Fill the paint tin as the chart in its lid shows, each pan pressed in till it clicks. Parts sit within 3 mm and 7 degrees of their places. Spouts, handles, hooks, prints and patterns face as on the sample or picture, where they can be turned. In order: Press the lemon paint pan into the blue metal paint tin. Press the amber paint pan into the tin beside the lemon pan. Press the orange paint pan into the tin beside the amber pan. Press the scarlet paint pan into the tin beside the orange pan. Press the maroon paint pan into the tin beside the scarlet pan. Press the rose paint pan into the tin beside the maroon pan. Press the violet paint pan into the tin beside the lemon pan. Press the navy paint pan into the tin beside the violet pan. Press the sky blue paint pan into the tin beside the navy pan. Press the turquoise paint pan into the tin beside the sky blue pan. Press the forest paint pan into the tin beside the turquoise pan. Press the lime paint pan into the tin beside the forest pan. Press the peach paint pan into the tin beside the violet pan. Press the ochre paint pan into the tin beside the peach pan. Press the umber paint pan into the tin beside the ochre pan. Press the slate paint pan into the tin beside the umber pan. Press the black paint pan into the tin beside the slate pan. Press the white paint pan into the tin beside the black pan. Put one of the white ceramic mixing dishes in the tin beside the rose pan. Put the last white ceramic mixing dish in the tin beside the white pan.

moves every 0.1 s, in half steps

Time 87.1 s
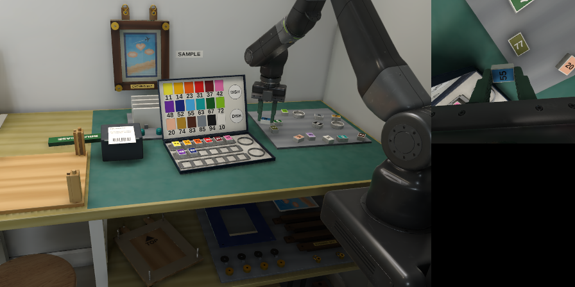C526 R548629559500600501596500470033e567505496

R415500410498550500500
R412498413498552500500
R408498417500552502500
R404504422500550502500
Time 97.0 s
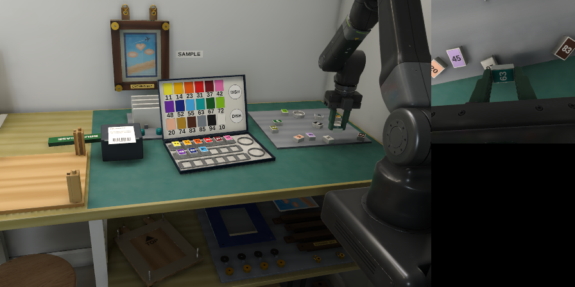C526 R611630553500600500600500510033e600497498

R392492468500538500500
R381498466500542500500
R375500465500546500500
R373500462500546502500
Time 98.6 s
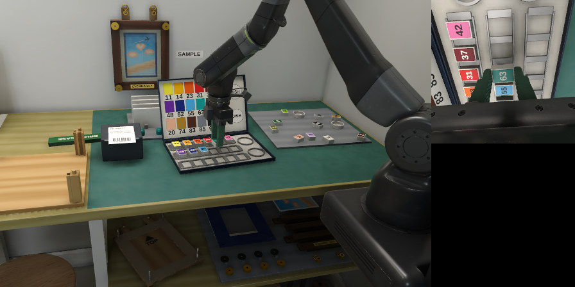C526 R507635525500600500537500407033e544506476

R485504495
R497500497500502500500
hold
R502498498
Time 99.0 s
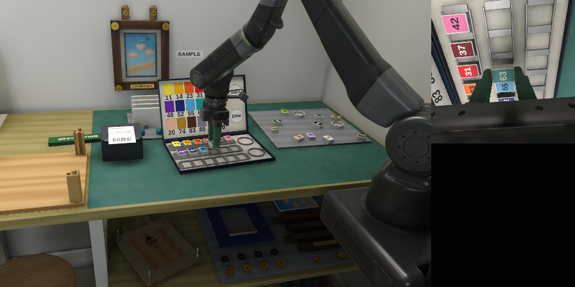C526 R505636524500600500535500406033e542507476

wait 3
R504498499
R506498499
hold
hold
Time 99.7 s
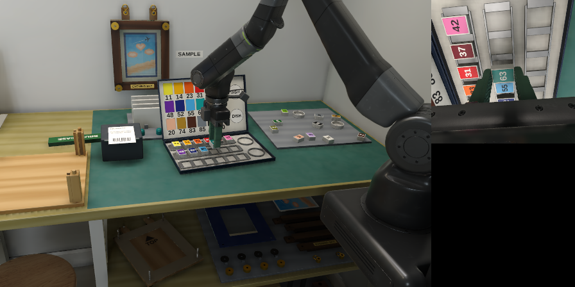C526 R506636524500600500535500406033e543507476

hold
R502502498
R500508498
R500514498
R502516500
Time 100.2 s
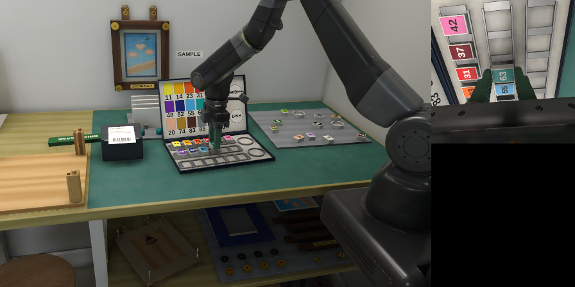C526 R506638524501600500535500406033e542508476

R502514500
R502512498
R502516498
R502520498
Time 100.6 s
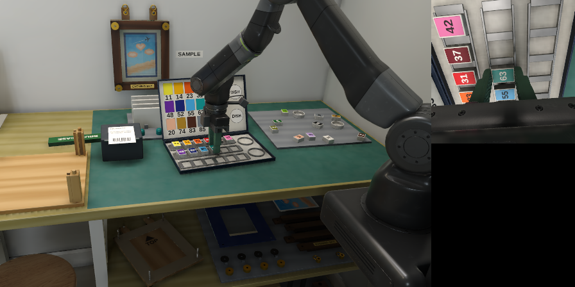C526 R506640524500600500535500406033e540510477

R502526498
R502534498500502500500
R502536498
hold
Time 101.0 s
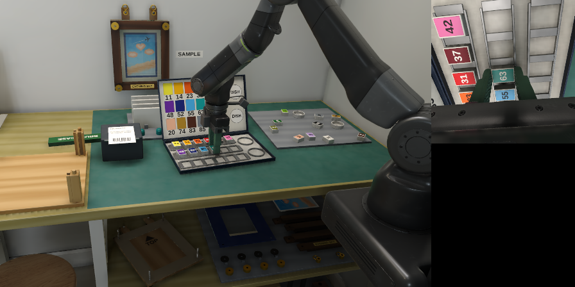C526 R506641524500600501535500406033e540510478

hold
R502516498
R502502498500500500510
R502498498
hold
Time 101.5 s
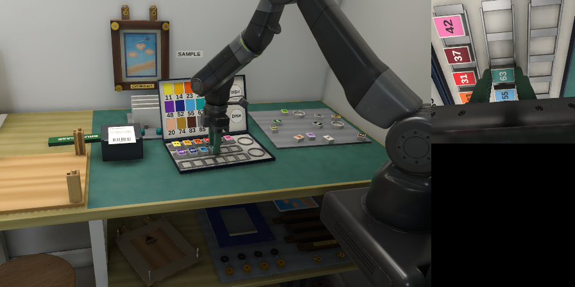C526 R506641524500600500535500406036e541510477

hold
hold
R502492498
R502484498
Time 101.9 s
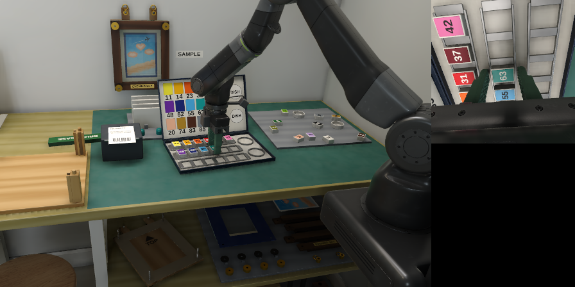C526 R506640524500600500535500406043e541509477

R506468501500498500500
R513454507500494500500
R531454517500484500500
R550462531500472500500
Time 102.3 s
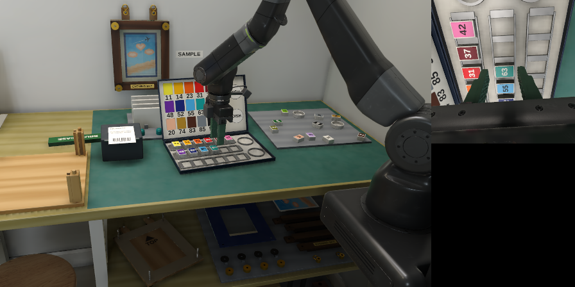C526 R508633526500600501538500408043e545504476

R571478548500458500500
R586490564500448500500
R595498574500440500500
R597500580500438500500
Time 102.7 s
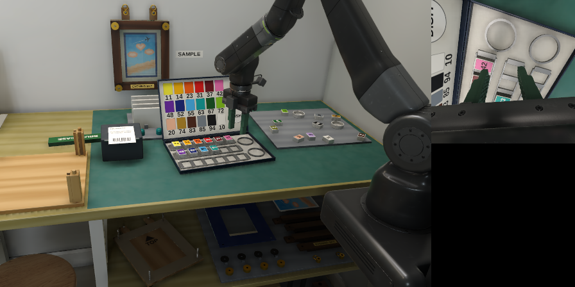C526 R524629538500600500567500426043e555502484

R596500584500436500500
R592498587500436500500
R589500591500436498500
R584504594502436498500
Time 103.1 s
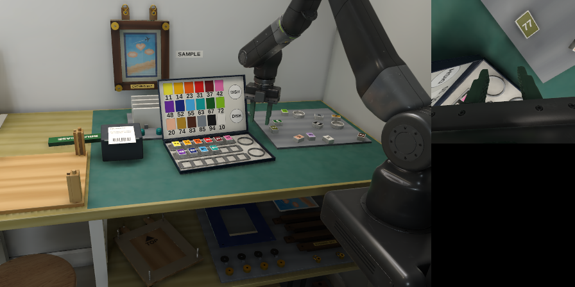C526 R547629560500600500596500472043e566506496

R578510593502438500500
R573512588500442500500
R558512572500454498500
R541510554502466498500
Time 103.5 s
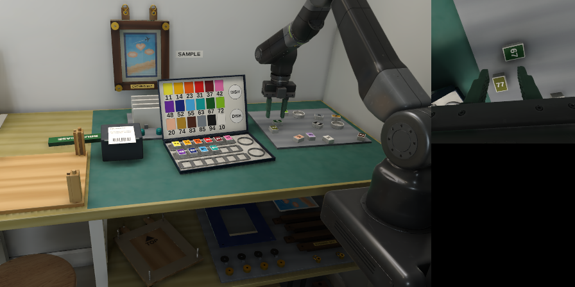C526 R562632579500600499599500513043e574515508

R524504532502478500500
R512502513500490500500
R503500503
hold
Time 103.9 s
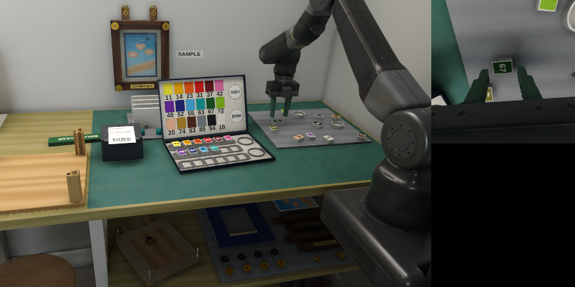C526 R566633583500600500597500524043e576518511

hold
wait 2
R498498498
hold
R498498498
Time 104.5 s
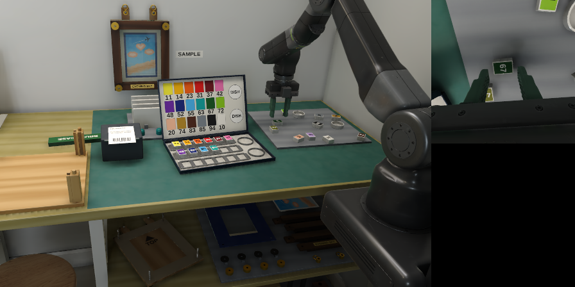C526 R565633583500600500597500523043e576518511

hold
hold
hold
R500508498500498500500
R500516498
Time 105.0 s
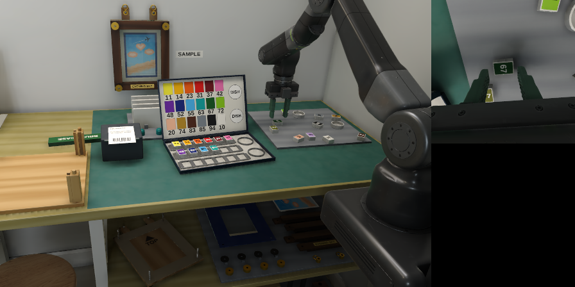C526 R565635583500600500597500524043e575518511

R500524500
R502526500
R502520498
R500510498502500500460
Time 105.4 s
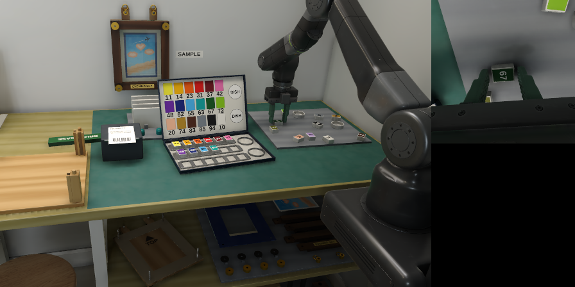C526 R565639584500600500597500524043e575521513

R500504498502500500460
R500500498500500500460
R500500498500500500460
hold
hold
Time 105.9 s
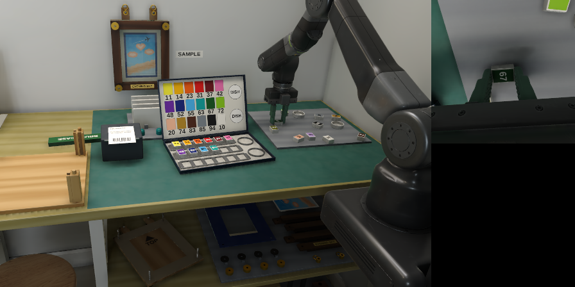C526 R565640583500600500597500524033e575521513

R500498498
R500494498
R500484498
R499462496500496500500
R492440488500490500500
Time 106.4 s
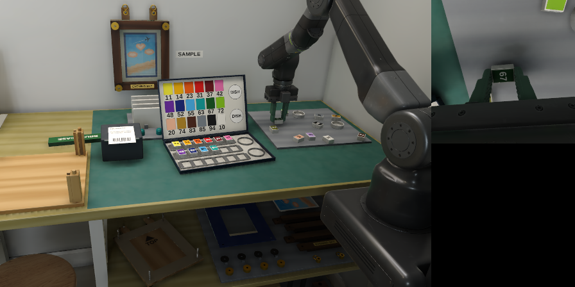C526 R565636583500600500597500525033e575519511

R476420470500478500500
R459414452500462500500
R439422432500442500500
R423440414498426500500
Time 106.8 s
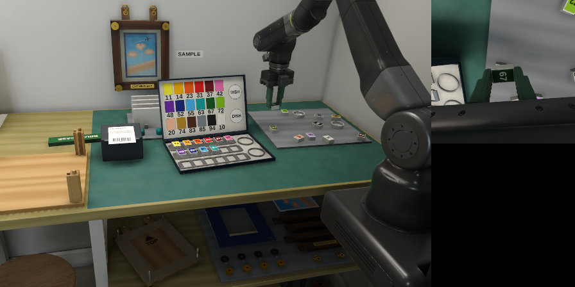C526 R556619573500600501585500552033e573506500

R413466403498418500500
R409496398500414500500
R409524398500412500500
R409546398500414500500
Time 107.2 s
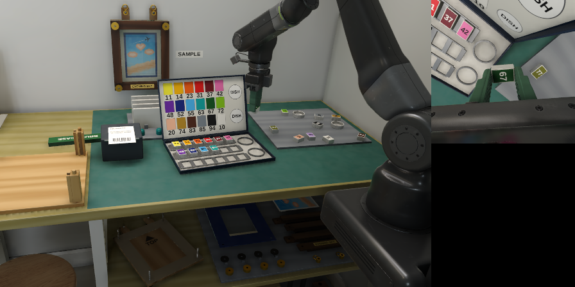C526 R536617552500600501536499593033e564499486

R413560401498416500500
R419566409498420502500
R435560424500436502500
R451548444500452502500
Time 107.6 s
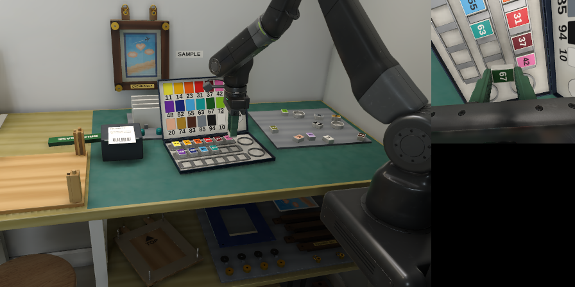C526 R520630534501600500483500599033e550503480

R473528465500472502500
R489512485500488502500
R499502494500496500500
R500500498
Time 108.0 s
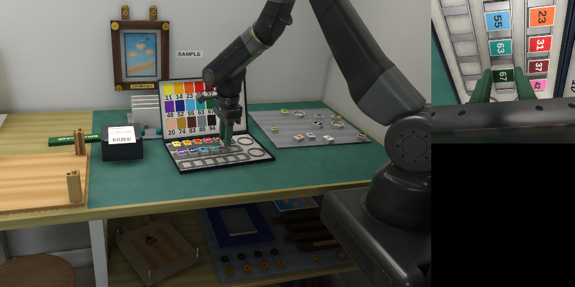C526 R514635528500600500465500594033e547505478

hold
hold
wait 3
R504498499
hold
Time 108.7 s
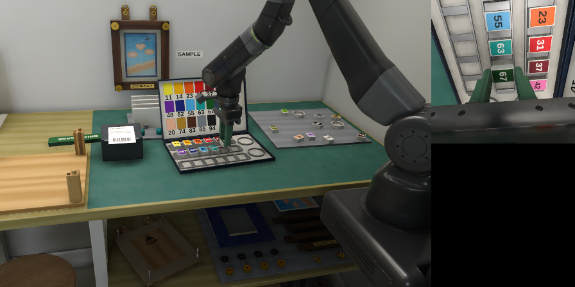C526 R514636528500600500465500594033e546505478

hold
hold
R502502498
R500508498
R500514498
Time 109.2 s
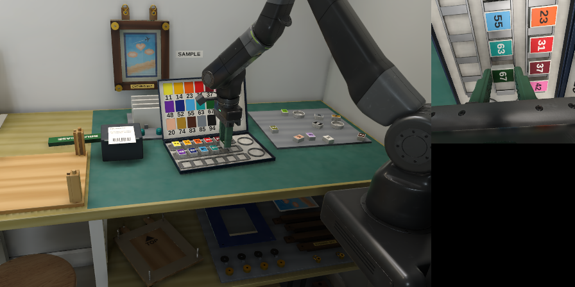C526 R514637528500600500465500594033e546506479

R500514500
R502514500
R502514498
R502516498
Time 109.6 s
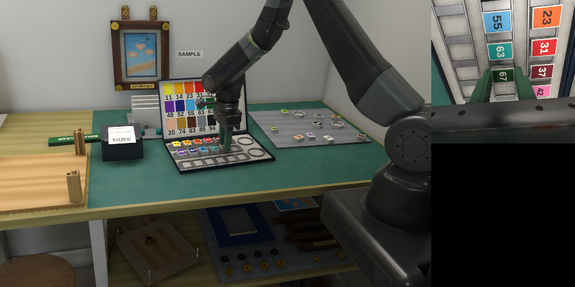C526 R514640528500600500465500594033e545508480

R502522498
R502524500
R502532500
R502534500
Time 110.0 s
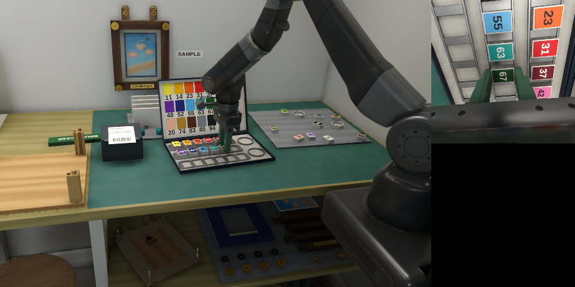C526 R514641528500600500465500594033e544509481

hold
hold
R502516498
R502502498500500500510
R502498498
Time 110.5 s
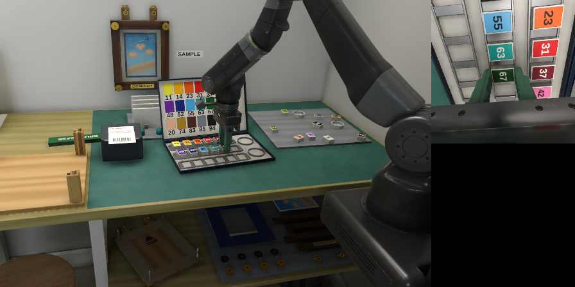C526 R514641528500600500465500594033e545508480

hold
hold
R502496498
R502492498
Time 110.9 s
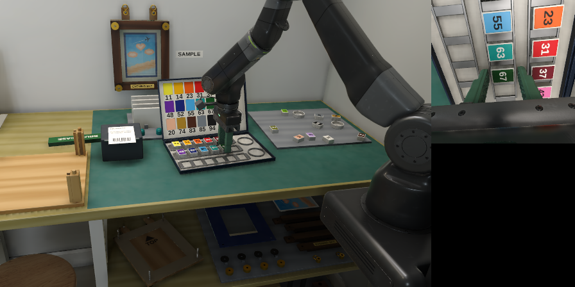C526 R514640528500600500465500594043e544508480

R504482501
R505462503
R512440509
R528422522500502500500
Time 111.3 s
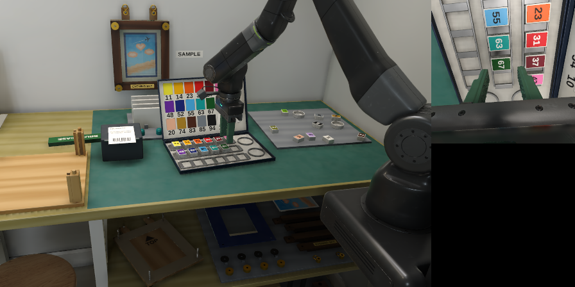C526 R515633529500600500465500594043e548503478

R546416541500506500500
R564422565500508500500
R578434582500508500500
R586458592500508500500
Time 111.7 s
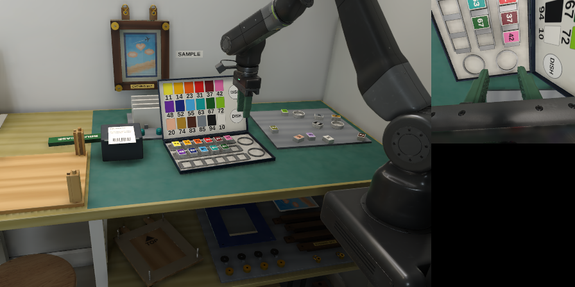C526 R528616542500600500470500595043e561496480

R589480599500510500500
R588492603500510500500
R584498604502510498500
R581502606502510498500
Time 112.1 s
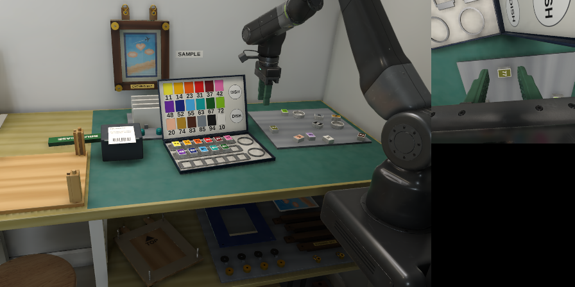C526 R549614568500600500478500598043e570501493

R579508607500510500500
R577522609500510500500
R574540610502510500500
R571554607502510500500
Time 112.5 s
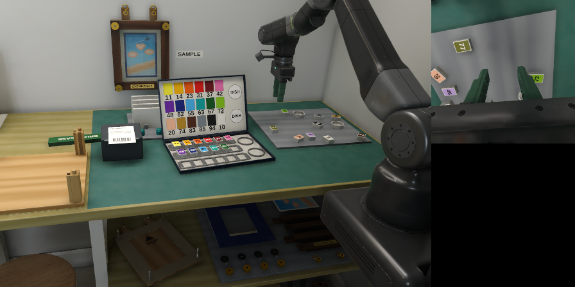C526 R566620593500600499486500599043e577515509

R564562600502510498500
R550560582502506498500
R536548561502504500500
R521528535502504500500
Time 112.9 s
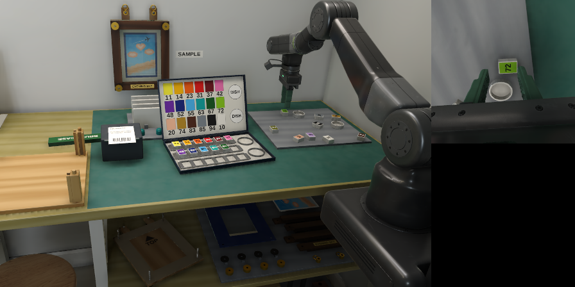C526 R576632609500600500490500600043e582536523

R509514516
hold
R500500500
hold
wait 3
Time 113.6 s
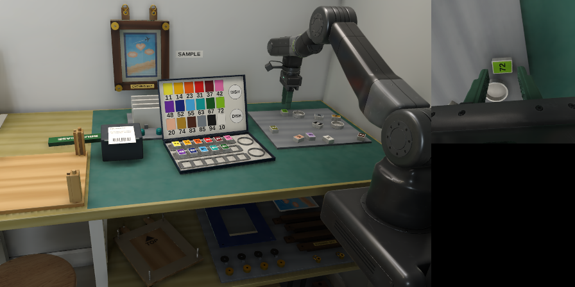C526 R577633611500600500491500600043e582540524

R498498498
hold
R498498498
hold
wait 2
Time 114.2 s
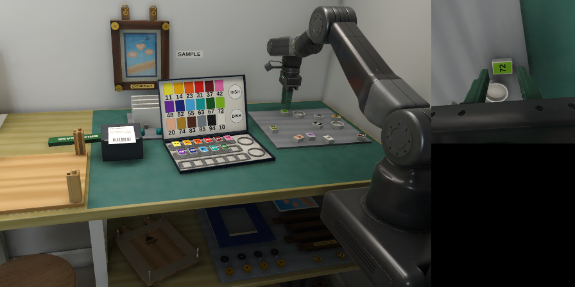C526 R576633611500600500491500600043e582540524

R501508496500502500500
R501518496500504500500
R500524498
R500524498500502500500
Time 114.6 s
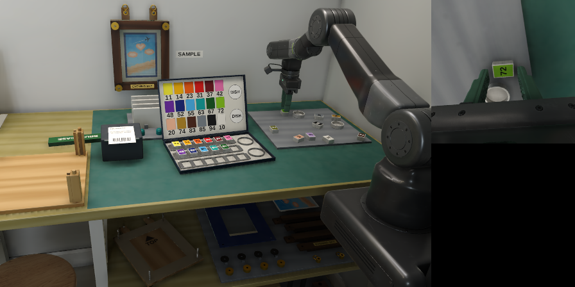C526 R576637610500600500493500600043e582542525

R500518498
R500512498500500500460
R500504498500500500460
R500500498500500500460
